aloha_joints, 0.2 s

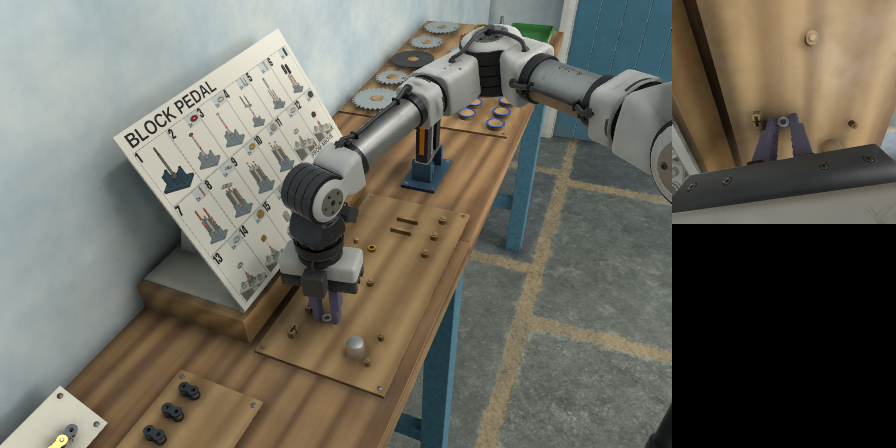R joints 41 89 -101 114 84 -80 152, 671 115 12, 0 0 -100, -98 -19 0, 17. Torso joints 688. Camera 354 624 643, 39 -69 -61, -89 -45 -7
[0.722, 1.554, -1.766, 1.982, 1.474, -1.402, 2.649, 0.16, 0.688]

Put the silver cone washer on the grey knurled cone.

[0.721, 1.551, -1.768, 1.979, 1.471, -1.400, 2.647, 0.13, 0.688]
